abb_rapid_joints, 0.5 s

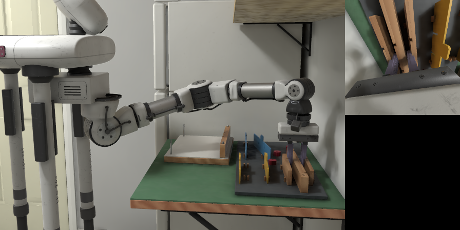R joints -32 105 89 70 76 96 51, 852 -43 930, 0 1 -100, -100 0 0, 24. Torso joints 535. Base. Camera 654 -1289 1303, -14 97 -18, 99 14 -1
MoveAbsJ [-31.9,105.1,89.4,70.1,76.1,96.0,50.9], vmax, fine, tool0;
g_MoveTo 24.0;
Set_torso [534.7];
Set_base [0.0,0.0,0.0];

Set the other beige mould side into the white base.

MoveAbsJ [-31.8,105.1,89.4,69.9,76.1,96.1,51.0], vmax, fine, tool0;
g_MoveTo 0.0;
